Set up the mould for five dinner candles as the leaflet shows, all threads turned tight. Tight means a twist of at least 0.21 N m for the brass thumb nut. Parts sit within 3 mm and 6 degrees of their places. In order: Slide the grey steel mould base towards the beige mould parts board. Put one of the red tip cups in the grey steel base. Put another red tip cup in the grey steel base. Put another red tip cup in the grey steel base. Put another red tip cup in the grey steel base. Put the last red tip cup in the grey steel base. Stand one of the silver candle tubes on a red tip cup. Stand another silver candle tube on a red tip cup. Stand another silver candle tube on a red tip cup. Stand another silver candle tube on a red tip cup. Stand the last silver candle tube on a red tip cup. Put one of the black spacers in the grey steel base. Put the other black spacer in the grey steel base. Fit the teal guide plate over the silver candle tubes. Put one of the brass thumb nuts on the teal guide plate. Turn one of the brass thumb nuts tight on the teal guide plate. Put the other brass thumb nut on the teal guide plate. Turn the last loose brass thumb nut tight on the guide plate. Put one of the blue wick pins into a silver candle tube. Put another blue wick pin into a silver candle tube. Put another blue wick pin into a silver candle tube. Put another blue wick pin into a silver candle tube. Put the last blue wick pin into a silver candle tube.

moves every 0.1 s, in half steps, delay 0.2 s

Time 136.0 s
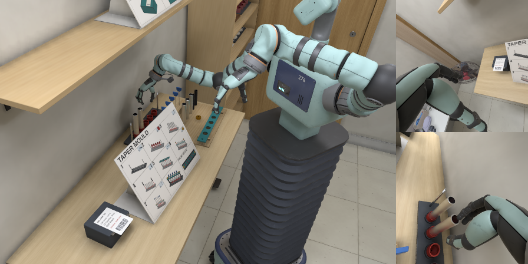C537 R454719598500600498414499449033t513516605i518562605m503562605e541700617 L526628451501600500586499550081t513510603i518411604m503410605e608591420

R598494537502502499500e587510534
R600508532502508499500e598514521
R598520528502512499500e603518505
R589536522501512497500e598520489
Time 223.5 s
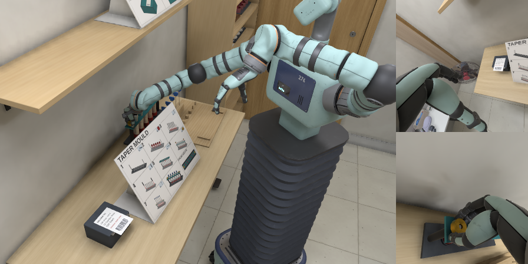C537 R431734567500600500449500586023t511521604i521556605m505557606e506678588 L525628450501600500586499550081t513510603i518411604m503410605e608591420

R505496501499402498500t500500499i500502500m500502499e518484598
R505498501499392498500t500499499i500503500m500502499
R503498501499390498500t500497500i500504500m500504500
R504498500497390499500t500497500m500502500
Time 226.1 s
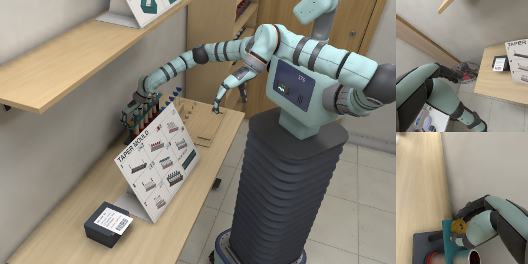C537 R431734567502600500405501469023t510522604i521556605m506558606e511670616 L525628451501600500586499550081t513510603i518411604m503410605e608591420

R502494499502610503500t504519494i498489497m499486495
R502492499502612503500t504520493i498488496m500486494
R503492501501610502500t503521493
R504492500503606501500t502518494i498490497m500489496
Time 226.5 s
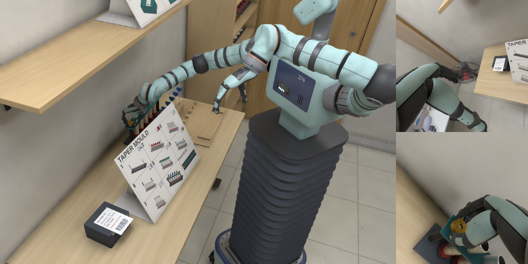C537 R431734567501600499412501548021t512523604i520555605m505557605e509677603 L525628450501600500586499550081t513510603i518411604m503410605e608591420

R506492499503572501500t501508498i499496499m500496499
Rt499500500i500501500m499500500
R504492500501470502500t500499500i500501500m500501500
R504494500500420500500t500498500i500501500m500501500
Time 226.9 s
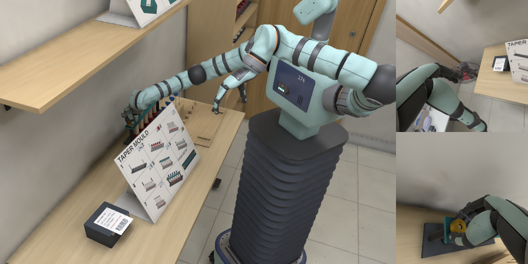C537 R431734567500600500448500585023t512522604i520557605m505558606e506679588 L525628450501600500586499550081t513510603i518411604m503410605e608591420

R505494501500396500500t500498500i500502500m500502500
R505496501500390500500t500497500i500502500e519470591
R503496498500392500500t500498500
R502498496499392498500t500499500
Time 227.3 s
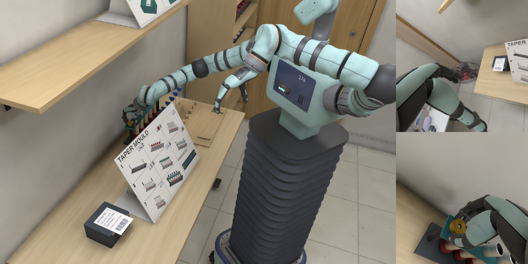C537 R432734567500600501402500520029t512519604i520560605m505561606e510676607 L526628451500600500586500550081t513510603i518411604m503410605e608591420

R503498498499396498500
R503494501497406499500m500500499e494468517
R499492503497428502500t500505500i500495500m501498499
R499492503497462502500
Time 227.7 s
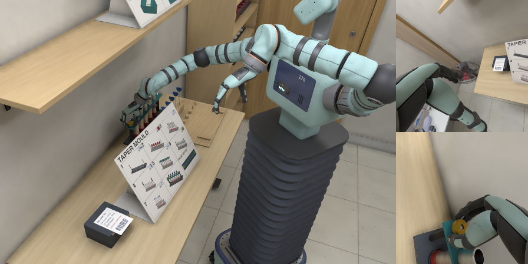C537 R432734566501600502411502454030t512518604i520560605m505561606e511669616 L525628450501600500586499550081t513510603i518411604m503410605e608591420

R503494501m501500500
Rt501508498i499497499m500496499
R502496499500520500500t502522492i498490496m499488496
R503498498502554499500t504534483i497483493m499482492e503506501
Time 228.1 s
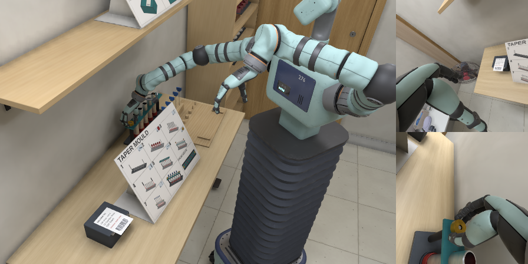C537 R432734567500600500420500440024t513522604i520556605m506560605e511669615 L526628451501600500586500550081t513510603i518411604m503410605e608591420

R503496498502582499500t504533485m499484493
R502496499501598502500t505532485i498482494m500482493
R500494500499606503500i498482494
R501494502499608503500t504529487i497484495m500484494
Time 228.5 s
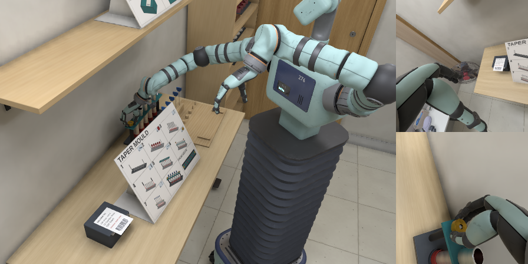C537 R432734567501600500400501492020t512524604i520556605m505558605e511671614 L526628450501600500586499550081t513510603i518411604m503410605e608591420

R503496501501610502500t503525490i496488496m499487495
R503496501503610501500t503519493i497491497m499490496
R503496501502600499500t502512496i499494498m499493498
R504496500502562499500t500504499i500498499m500498499
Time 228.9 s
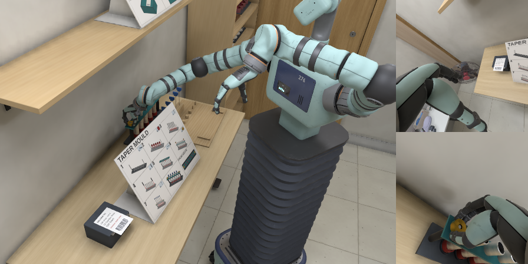C537 R431734567500600499427501569021t513523604i520555605m506558605e507679597 L525628450501600500586499551081t513510603i518411604m503410605e608591420

R507494500503514501500t499500500i501500500m501500500
R505494501501458502500t499499500i500501500m501501500
R505496501500412500500t499499500i500501500m500501500
R505496501499392498500t500498500i500502500m500502500
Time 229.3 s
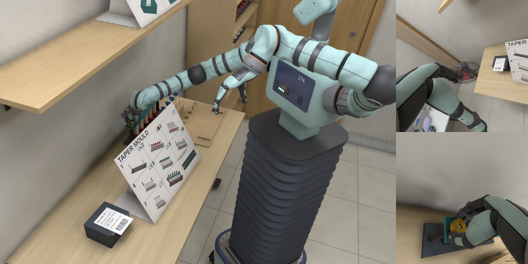C537 R431734567500600501437500578024t513521604i521557605m506560605e507679593 L525628450501600500586499550081t513510603i518411604m503410605e608591420

R504496500499388498500t500497500i500503500m500503500
R503498498497390499500m500502500e516462574
R503498498497390499500m500499500
R503496498497396499500t500498500
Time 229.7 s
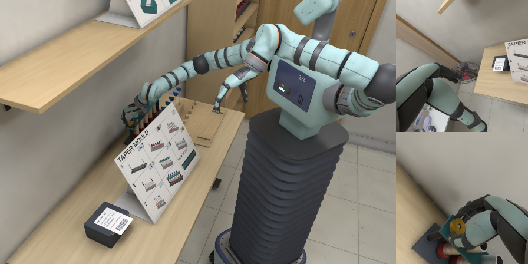C537 R432734567501600501400501497030t512519604i521560605m506562605e511674611 L526628451500600500586500550081t513510603i518411604m503410605e608591420

R502494499498404501500t500500501i499499500m499499500
R503492501498432504500t500504500i499495500m499495500e493486500
R502492499498470504500i499495500
R503494501t500505500i499496500m500495500
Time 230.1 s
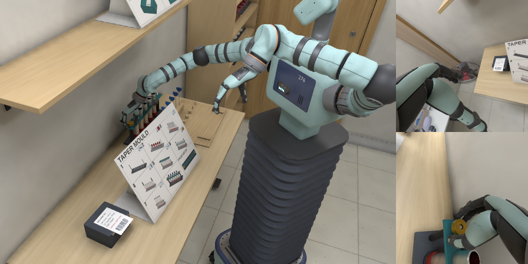C537 R432734567500600501418501443029t512518605i521559605m505560605e511669616 L525628450501600500586499550081t513510603i518411604m503410605e608591420

Rt501512497i499496499m500495498
Rt503526490i498489496m500488494
Rt504535484i498484494m499483492
Rt503530487i498486495m499485493
R502494499500522500500t503530487i498485495m499484493
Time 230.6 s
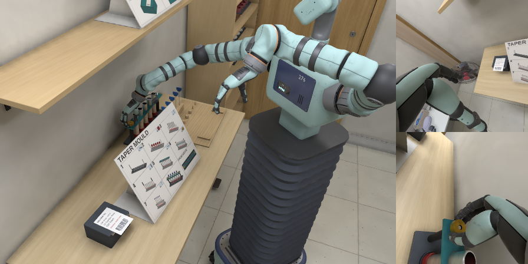C537 R432734567500600501420500440021t513523604i520556605m506558605e511668616 L526628450501600500586499550081t513510603i518411604m503410605e608591420

R502496499499558498500t503528489i498486496m500485494e506516499
R501496497497582499500t503524491i498488496m500487495e512542488
R502496499501600502500t503521493i498491498m500489497
R502496499501610502500t502517495i498493498m500491498
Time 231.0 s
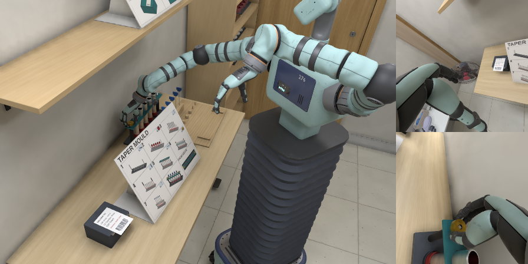C537 R432734567501600500406501466020t512524604i520555605m505558605e512672615 L526628451501600500586499550081t513510603i518411604m503410605e608591420

R500496500501614502500t502514496i499494498m500493498
R500496500501614502500t502511497i499495499m500494498
R501496502503614501500t501510497i499496499m500495498
R503496501502606499500t501508498i499497499m500496498
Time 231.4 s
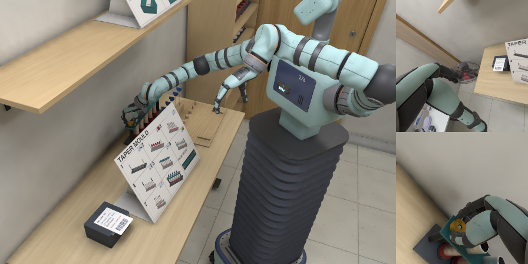C537 R431734567500600499412501547022t512522604i520555605m505558605e510680600 L526628450501600500586500551081t513510603i518411604m503410605e608591420

R506496499502566499500t500503500i500499500m500499500
R506496499502516499500t500501500i500501500m500501500
R505496501502456499500t500499500i500501500m500501500
R505496501500408500500t500498500i500502500m500501500e519500600
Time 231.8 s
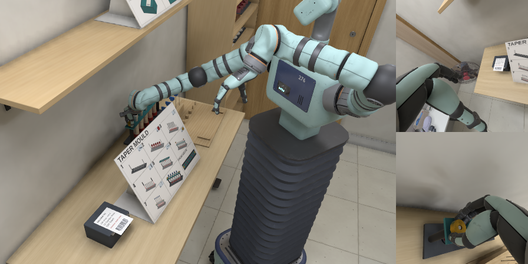C537 R431734567500600500454500589024t512521605i520556605m505559606e507681585 L525628450501600500586499550081t513510603i518411604m503410605e608591420

R505496501500388500500t500498500i500502500m500502500
R505498501500386500500t500497500i500503500m500502500
R504498500499386498500
R503498498499386498500
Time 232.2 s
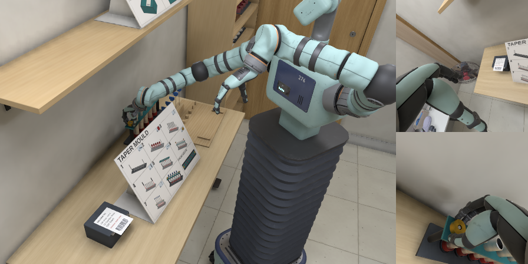C537 R431734567500600500409500541027t512519605i520558605m505560606e511679607 L526628451500600500586500550081t513510603i518411604m503410605e608591420

R503496498497394499500e499456538
R502494499498404501500
R498492501497428502500t501506500i500495500m500495500
R501494502497466502500
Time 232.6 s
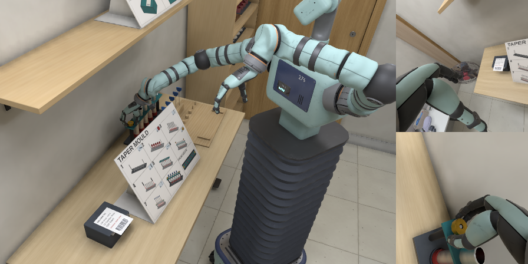C537 R432734567501600501408501461031t512517605i520560605m505561605e512670615 L525628451501600500586499550081t513510603i518411604m503410605e608591420

R503494501m500495500
Rt501509498i499497499m500497498
R502496499500522500500t501519493i498493497m500492496
R503496498501558497500t502525491i498490497m500489495e507514500
